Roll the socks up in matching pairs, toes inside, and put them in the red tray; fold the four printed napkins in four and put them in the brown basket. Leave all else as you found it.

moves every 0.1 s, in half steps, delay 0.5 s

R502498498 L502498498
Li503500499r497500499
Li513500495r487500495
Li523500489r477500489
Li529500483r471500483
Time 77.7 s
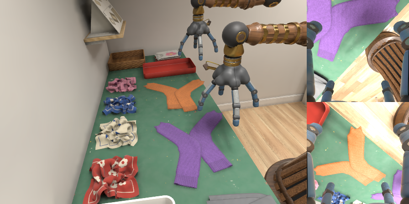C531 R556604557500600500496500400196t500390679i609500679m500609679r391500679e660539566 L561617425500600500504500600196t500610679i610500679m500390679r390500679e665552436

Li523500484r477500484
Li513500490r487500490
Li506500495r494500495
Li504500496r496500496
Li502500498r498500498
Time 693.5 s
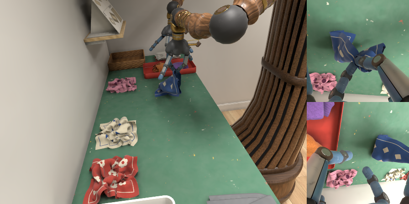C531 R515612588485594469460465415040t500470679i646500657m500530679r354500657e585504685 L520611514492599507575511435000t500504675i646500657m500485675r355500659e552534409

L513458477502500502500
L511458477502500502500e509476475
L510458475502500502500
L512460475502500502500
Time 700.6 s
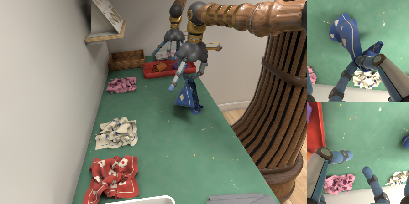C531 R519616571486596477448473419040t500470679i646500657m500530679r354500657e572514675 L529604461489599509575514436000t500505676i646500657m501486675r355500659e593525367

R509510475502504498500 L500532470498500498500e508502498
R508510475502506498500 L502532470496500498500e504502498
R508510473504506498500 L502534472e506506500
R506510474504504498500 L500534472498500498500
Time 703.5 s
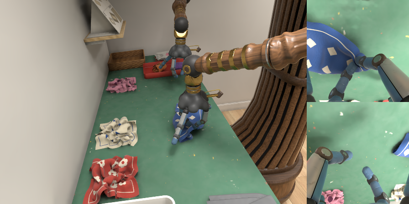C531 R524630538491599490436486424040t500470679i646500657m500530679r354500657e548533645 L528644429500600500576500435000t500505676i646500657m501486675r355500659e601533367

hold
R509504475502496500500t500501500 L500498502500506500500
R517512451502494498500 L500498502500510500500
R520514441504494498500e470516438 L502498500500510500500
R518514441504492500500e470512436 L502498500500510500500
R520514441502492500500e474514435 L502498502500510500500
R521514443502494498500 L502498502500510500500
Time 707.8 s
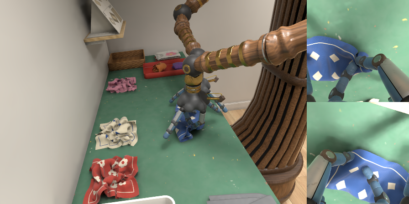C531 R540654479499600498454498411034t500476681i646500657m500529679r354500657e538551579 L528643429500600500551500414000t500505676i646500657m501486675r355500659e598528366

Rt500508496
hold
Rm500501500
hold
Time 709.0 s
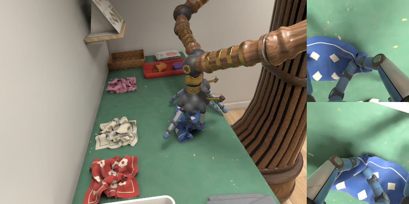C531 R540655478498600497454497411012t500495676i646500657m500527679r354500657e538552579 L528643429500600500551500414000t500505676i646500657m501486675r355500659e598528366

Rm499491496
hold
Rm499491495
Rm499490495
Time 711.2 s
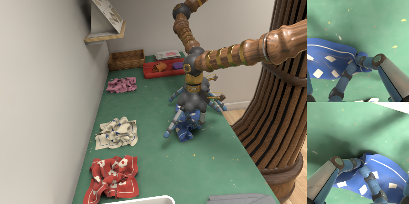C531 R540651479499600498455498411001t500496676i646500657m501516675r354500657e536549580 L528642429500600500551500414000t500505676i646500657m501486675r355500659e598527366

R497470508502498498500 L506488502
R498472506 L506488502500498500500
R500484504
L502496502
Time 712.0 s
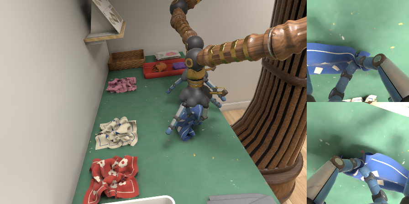C531 R538640482500600500457500410001t500496676i646500657m501516675r354500657e533544583 L530637430500600501554500416000t500505676i646500657m501486675r355500659e600525364

hold
hold
L502498502498500500500
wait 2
R499476516498498502500e491482517 L509478511502500502500
R498456530496498502500 L515458523
R496448536496498502500 L518452529504500502500
R496450534496498500500 L518454531504500502500e505482492
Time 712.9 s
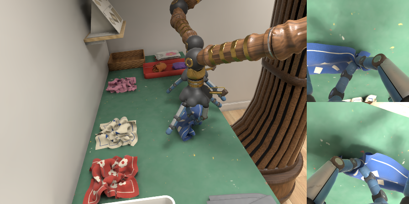C531 R538640482500600500457500410001t500496676i646500657m501516675r354500657e533544583 L530637430500600500554500416000t500505676i646500657m501486675r355500659e600525364

R496448532496498500500 L518454527504500502500e503478492
R496448532496498502500 L518454527504500502500
R496450532 L518454527504500502500
R496450534498498500500e494474538 L518454527504500502500
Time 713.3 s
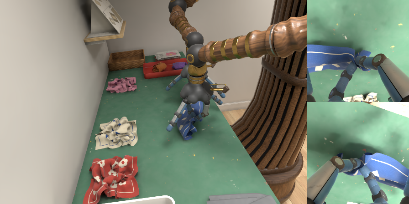C531 R537634486499600498458498409001t500496676i646500657m501516675r354500657e531540590 L532632432499600501554502416000t500505676i646500657m501486675r355500659e602523363

R498450534496498500500e495470542 L518454527504500502500
R498450534496498502500 L518454529504500502500
R502450536496500502500 L516452533504500502500
R510450539496500500500 L514450535504500502500
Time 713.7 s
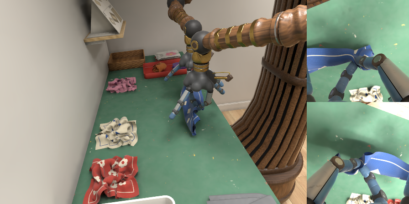C531 R536623492497600495459494409001t500496676i646500657m501516675r354500657e530535600 L536622439497600504554505416000t500505676i646500657m501486675r355500659e603518361

R513450541496500500500 L512450537504500502500
R511450541496500502500 L512450537504502502500
R511450541e505472544 L512450537502500502500
R513450541498500500500e505468544 L512450537502500502500
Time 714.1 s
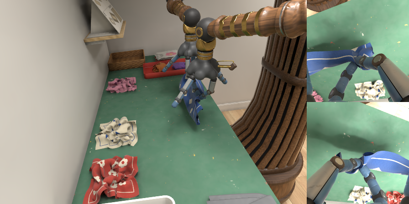C531 R535612499496600492461491408001t500496676i646500657m501516675r354500657e530529610 L539612444495600507554509416000t500505676i646500657m501486674r355500659e605516360

R512450539496500500500 L512450535504500504500
R512450539496500502500 L512450537504500502500e484486501
R513450541496500502500 L514450537504500502500e478482505
R513452541 L512452537504502502500e478486505
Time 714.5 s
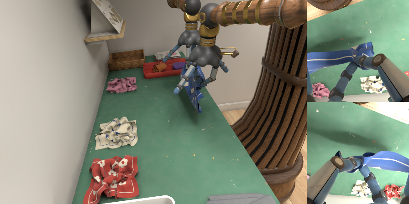C531 R538601508495599488461487409001t500496676i646500657m501516675r354500657e532524621 L542601452494599510553512416000t500506676i646500657m501486674r355500659e603513360

R510462537498500500500 L512462535504502502500e478490507
R510472533 L510472531
R510478531498500500500 L510476529502500500500
R510478531 L512476529502500502500
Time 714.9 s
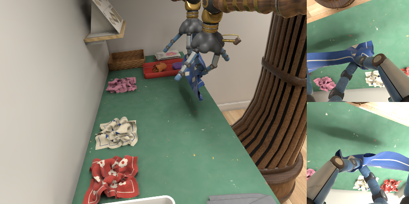C531 R540589516493599485461484409001t500496676i646500657m501516675r354500657e535519632 L544590460491599513553516417000t500506676i646500657m501486674r355500659e599509361

R512476531498500500500 L512476529502500502500
R510476531 L512476529
R510476531498500500500 L512476529502500502500
R510478529 L510478527
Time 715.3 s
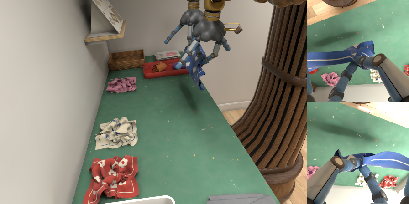C531 R542582524493598483461482410001t500495676i646500657m501516675r354500657e538515640 L546582467490598515553518417000t500506676i646500657m501486674r355500659e595508362

R507488520 L507488518
R504496508
hold
hold
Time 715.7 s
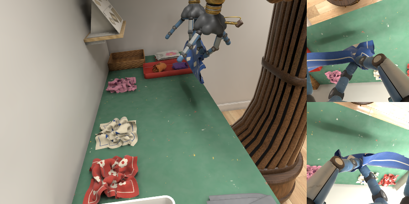C531 R544577530492598482461480410001t500495676i646500657m501516675r354500657e543513648 L548577474489598517553520417000t500506676i646500657m501486674r355500659e590507364

hold
hold
hold
hold
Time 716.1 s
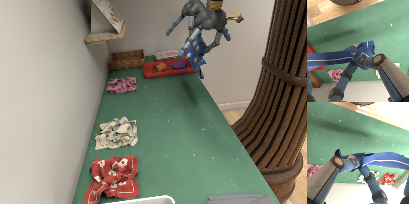C531 R545575534492598481461479410001t500495676i646500657m501516675r354500657e544512650 L549575477489598517552520417000t500506676i646500657m501486674r355500659e588507365

hold
hold
hold
hold
hold
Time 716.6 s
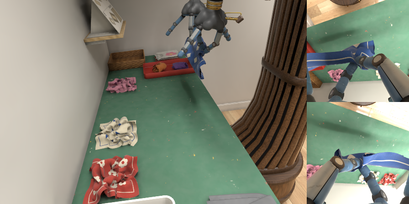C531 R545575533492598481461480410001t500495676i646500657m501516675r354500657e544512650 L549575477489598517552521417000t500506676i646500657m501486674r355500659e588507365

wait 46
R504524502e502506498 L504524502
R504550502502500500500 L506550502498500498500
R504560502 L506558500
R506560502504500500500 L504558500498500498500
R506558502 L506558502496500498500
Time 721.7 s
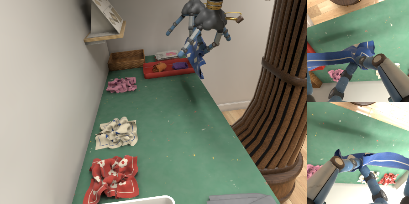C531 R545575533492598481461480410001t500495676i646500657m501516675r354500657e544512650 L549575477489598517552521417000t500506676i646500657m501486674r355500659e588507365

R506558502502500500500 L508558502e495524510
R506558504502500500500 L506558502498500500500e499526510
R508558503504500500500 L506558502498500498500
R506558502 L506558500496500498500
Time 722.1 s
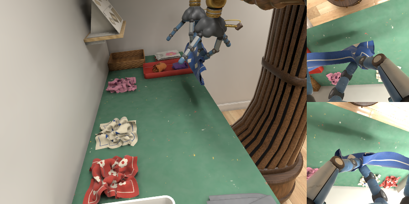C531 R545585533493598483461481410001t500495676i646500657m501516675r354500657e545518649 L550585477490598516553519417000t500506676i646500657m501486674r355500659e588514366

R504558502502500498500 L506556500
R506558502502500498500e503522492 L506558502498500500500
R504556502504500500500 L504556502496500498500
R494542500504500500500 L496542500
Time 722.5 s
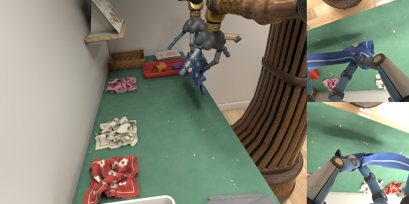C531 R546599534493599485461483409001t500495676i646500657m501516675r354500657e546525648 L550599477491599514553517417000t500506676i646500657m501486674r355500659e588521368

R484528501504500500500 L484528499496500498500
R480524501504500498500m499490495 L480524497496500498500
R480524499504500498500 L480524499496500498500
R478524499504500500500 L480522499496500498500
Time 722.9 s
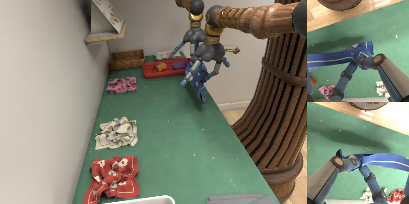C531 R547612534495599487461486409001t500495676i646500657m501516675r354500657e547531645 L551612477492599512553515416000t500506676i646500657m501486674r355500659e588528371

R480522499504500500500m499490494 L480522497496500498500
R480522499504502498500 L480522497496500498500
R478522499504500498500 L478522499496500498500
R472522498504498496500 L472522498496500496500
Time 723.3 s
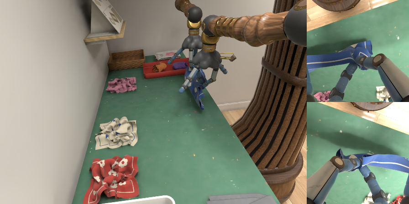C531 R543619533496599490461489409001t500495676i646500657m501516675r354500657e546532643 L547619476494599509553511416000t500506676i646500657m501486674r355500659e585530374

R468520498504498494500 L468520498498500492500e469496520
R466518498504500494500 L464518498497502490500
R464518498503500492500 L464516496498502492500
R464518498503498492500 L464516496498502492500
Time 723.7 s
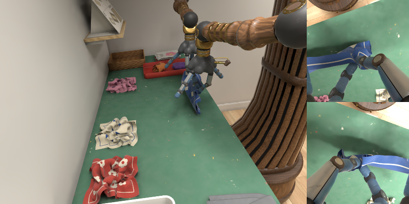C531 R538625533498600493460493409001t500495676i646500657m501515675r354500657e545534639 L543625476496600507553508416000t500506676i646500657m501486674r355500659e581532377

R464516498503498492500e482494473 L466518498498502492500
R464516498504498494500 L466518498498502492500
R464518498504498494500 L464518496498502492500
R466518498503498492500 L464518496498502492500
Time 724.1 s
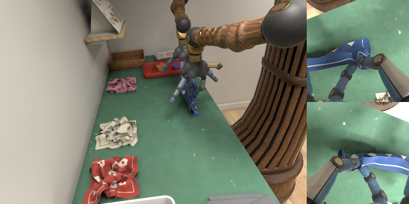C531 R531630532503600496461497408001t500495676i646500657m501515675r354500657e542534635 L535630476502600504553502415000t500506676i646500657m501486674r355500659e575531382

R464518498503498492500 L466518498498502492500
R466518498504498494500 L468516498498502494500
R470516498502498496500 L470516496500502496500
R472516498500498496500 L472516496500502496500e480504525
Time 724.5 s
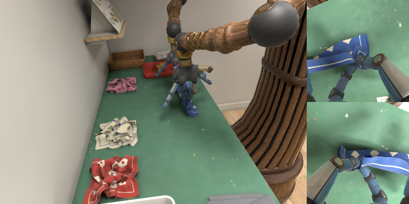C531 R523634532509600499463503407001t500495676i646500657m502515675r354500657e539534629 L527634475509600502551497414000t500506676i646500657m501486674r355500659e569532387

R472516500500498496500 L472516496500500496500e480504525
R472516500500498496500 L470516498502500496500e480506527
R470516500500498496500 L470516498502502496500e482510527
R470516500500500496500 L470516498500502496500e482510529
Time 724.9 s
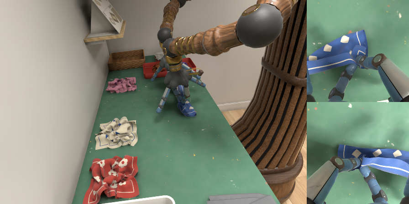C531 R516639531516599502464507407001t500495676i646500657m502515675r354500657e537535623 L520639475515599501550493413000t500506676i646500657m501486674r355500659e564534393

R470516498500500496500 L472518496500502496500e482510531
R472516498500498496500 L472516496500502496500
R472516500500498496500 L472516496500502496500
R472516500500498496500 L472516498500502496500
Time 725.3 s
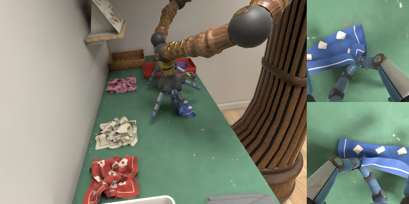C531 R509643531520598502466509406001t500495676i646500657m502515675r354500657e536537618 L513643474520598502549492413000t500506676i646500657m501487674r355500659e560535398

R472516500500498496500 L474516498
R484508499 L484510499500500500500
R496500500
hold
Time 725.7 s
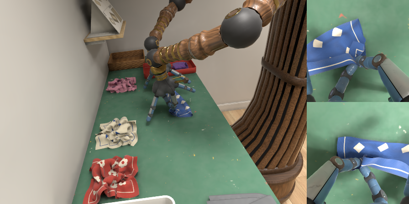C531 R503647530524597502467510406001t500495676i646500657m502515675r354500657e535539612 L506647473524597502547490412000t500506676i646500657m501487674r355500659e557537404

hold
L502498500500500500500
hold
hold
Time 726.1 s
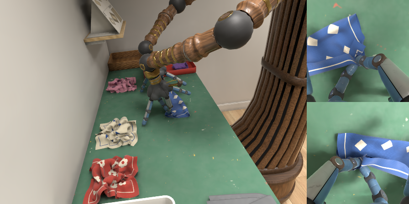C531 R498650530527596502469511406001t500495676i646500657m502515675r354500657e534540607 L502650473526597502546489412000t500506676i646500657m501487674r355500659e555539408

R498498504t500481503m498508505 L498496496t500519503m499490506
R495496508t500474501m498515505 L496494492t500527502m499482506
R493494508t500471501m498520505 L496494492t500528502m500479506
R494496506t500488501m500512502 L496496494t500510500m500489501
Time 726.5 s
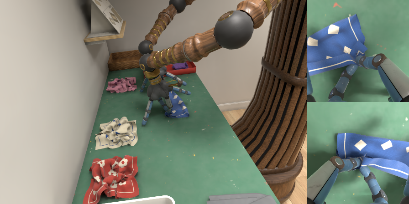C531 R498650530526596502469510406001t500495676i646500657m502515675r354500657e534540608 L502650473526597502546489412000t500506676i646500657m501487674r355500659e555539408

R494496506t500499501m500503500 L496496494t500500501m500498499
R493492508t500504501e494492494 L496492492t500496500
R493478512500496504500t500503500e492482506 L495478488500506504500
R493462516498490506500e493476518 L495462482502510506500
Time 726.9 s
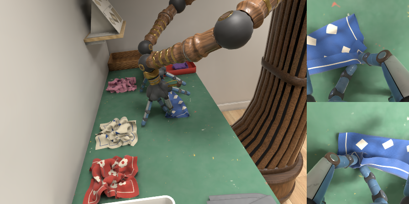C531 R497649531526597502469511406030t500475678i646500657m500524679r354500657e534540608 L501649472526597502546489412032t500527678i646500657m500476679r355500659e555538408

R493454520496488506500 L497454478502512506500t500499500
R491454523496488506500 L497454478502512506500e501470478
R491454523496486504500 L497456480502512506500
R491456521498486504500 L495454480500512506500
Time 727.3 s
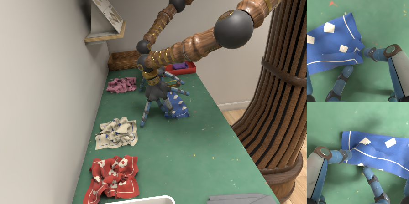C531 R495648533526597502469510406042t500469679i646500657m500531680r354500657e533538609 L499648470526597502546490412042t500531679i646500657m500470679r355500659e555537406

R491456521498488506500 L495454480500514506500
R493454520496488506500 L495454478502512506500
R493454520496488504500e500470526 L497456480502512506500
R493458518498490504500 L497458480502512506500
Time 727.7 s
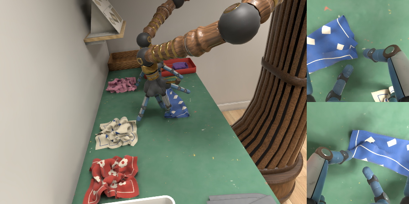C531 R492639537520598502477507403041t500470679i646500657m500531679r354500657e533532617 L498639465521598501538493408041t500530679i646500657m500470679r355500659e557530399

R495474512498494502500 L497474488e500482492
L500490496
R502498502500500500500
hold
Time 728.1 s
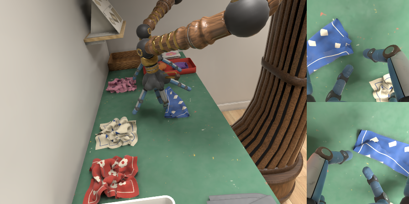C531 R490629541516599502487504401041t500470679i646500657m500531679r354500657e533526624 L496629460516599501529496404040t500530679i646500657m500470679r355500659e559524393

hold
hold
hold
R502498500
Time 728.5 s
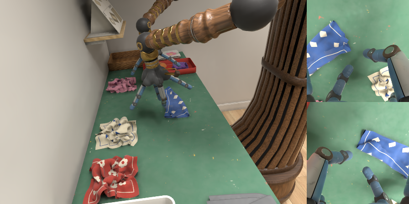C531 R489625543514599501491502400041t500470679i646500657m500531679r354500657e534524626 L495625458514599501525498403040t500530679i646500657m500470679r355500659e560522391

R502498498
hold
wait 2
R508512500500512504500 L505512516498488504500
R516526497500526506500 L506526530496474506500
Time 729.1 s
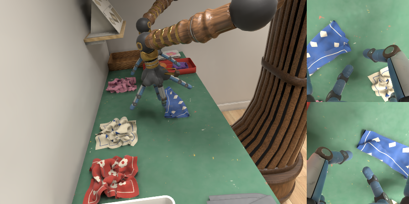C531 R489625543514599501491503400041t500470679i646500657m500531679r354500657e533523626 L495625458514599501525498403040t500530679i646500657m500470679r355500659e560522391

R518530495500532508500 L506530536497468508500
R516530497502532508500e508520500 L506528536497468508500
R518530497502532508500e508520500 L508530536498468506500
R518530495500532508500e510524499 L506530536498468508500
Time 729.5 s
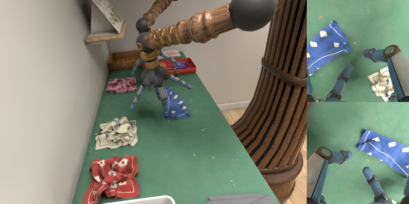C531 R489626543513599501487503401041t500470679i646500657m500531679r354500657e534524627 L495626459513599501529498404040t500530679i646500657m500470679r355500659e560523392

R518530495500530508500 L508530536497470508500
R518530495500530508500 L508528536497470508500
R518530495500530508500 L506530536498470508500
R514526497502530506500 L506528532498472506500e493526524
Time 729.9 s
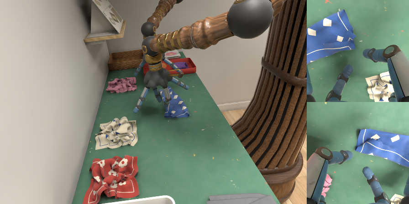C531 R493633541508600500463503407041t500470679i646500657m500531679r354500657e536529628 L496633467508600502552497414040t500530679i646500657m500470679r355500659e560529395

R510516497502518504500 L505516520498482504500
hold
L502498500
hold
